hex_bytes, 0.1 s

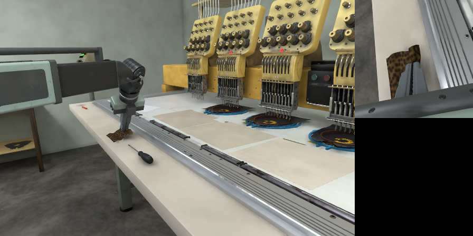R -216 260 972, -27 83 48, 87 0 49, 2. Camera 295, -1 24 97, 100 5 0

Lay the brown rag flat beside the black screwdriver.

7D97FC8297F1790806FCF
